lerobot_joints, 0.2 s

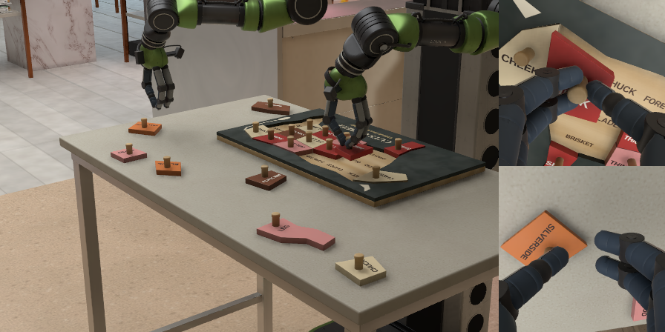R joints 23 7 88 -30 -81 -115, 475 -433 932, -1 12 -99, -4 99 12, 21, tips 0 -20 145, 12 19 146, -12 18 146. L joints -13 -21 118 30 -78 121, 334 116 946, -3 7 -100, 33 -94 -8, 2, tips 0 11 145, 12 -8 146, -12 -9 146. Torso joints 794. Base. Camera 1424 1325 1475, -54 -77 -34, -82 58 -2
{"right_j1.pos": 23.2, "right_j2.pos": 7.0, "right_j3.pos": 88.3, "right_j4.pos": -30.1, "right_j5.pos": -81.0, "right_j6.pos": -114.6, "right_grip.pos": 17, "right_thumb_x.pos": 0.0, "right_thumb_y.pos": -19.6, "right_thumb_z.pos": 145.4, "right_index_x.pos": 11.5, "right_index_y.pos": 18.7, "right_index_z.pos": 146.3, "right_middle_x.pos": -11.5, "right_middle_y.pos": 18.3, "right_middle_z.pos": 146.3, "left_j1.pos": -13.1, "left_j2.pos": -21.5, "left_j3.pos": 118.0, "left_j4.pos": 30.2, "left_j5.pos": -77.6, "left_j6.pos": 121.1, "left_grip.pos": 2, "left_thumb_x.pos": 0.0, "left_thumb_y.pos": 11.0, "left_thumb_z.pos": 144.6, "left_index_x.pos": 11.5, "left_index_y.pos": -7.8, "left_index_z.pos": 146.0, "left_middle_x.pos": -11.5, "left_middle_y.pos": -8.7, "left_middle_z.pos": 146.4, "t1.pos": 794.0, "forward.pos": 0.0, "left.pos": 0.0, "turn_left.pos": 0.0}

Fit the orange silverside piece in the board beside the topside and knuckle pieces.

{"right_j1.pos": 26.2, "right_j2.pos": 10.1, "right_j3.pos": 82.0, "right_j4.pos": -26.0, "right_j5.pos": -68.1, "right_j6.pos": -129.6, "right_grip.pos": 17, "right_thumb_x.pos": 0.0, "right_thumb_y.pos": -19.2, "right_thumb_z.pos": 145.4, "right_index_x.pos": 11.5, "right_index_y.pos": 19.1, "right_index_z.pos": 146.7, "right_middle_x.pos": -11.5, "right_middle_y.pos": 18.9, "right_middle_z.pos": 146.4, "left_j1.pos": -12.7, "left_j2.pos": -21.8, "left_j3.pos": 114.5, "left_j4.pos": 30.5, "left_j5.pos": -74.4, "left_j6.pos": 119.3, "left_grip.pos": 0, "left_thumb_x.pos": 0.0, "left_thumb_y.pos": 6.9, "left_thumb_z.pos": 142.7, "left_index_x.pos": 11.5, "left_index_y.pos": -4.4, "left_index_z.pos": 144.6, "left_middle_x.pos": -11.5, "left_middle_y.pos": -5.2, "left_middle_z.pos": 145.4, "t1.pos": 794.0, "forward.pos": 0.2, "left.pos": 0.2, "turn_left.pos": 0.0}
